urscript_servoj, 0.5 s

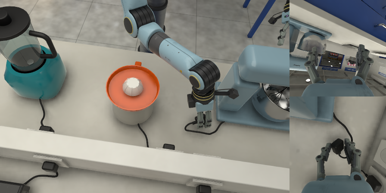R joints 31 5 73 10 -89 123, 598 -264 44, 26 9 -96, 81 -57 16, 41. L joints 12 20 90 55 -56 -27, 592 257 99, 68 -48 -55, 43 87 -23, 104. Torso joints 555. Camera 705 -648 739, -38 34 -86, 61 79 5
servoj([0.5488, 0.0944, 1.2658, 0.1809, -1.5474, 2.1494]) # right
rq_move(155) # right
servoj([0.2173, 0.3428, 1.5699, 0.9609, -0.9799, -0.4722]) # left
rq_move(0) # left
set_torso([0.555])

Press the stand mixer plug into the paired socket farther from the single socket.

servoj([0.3963, 0.1182, 1.4778, 0.2425, -1.4872, 1.8369]) # right
rq_move(207) # right
servoj([0.2166, 0.3424, 1.5713, 0.9588, -0.9795, -0.4708]) # left
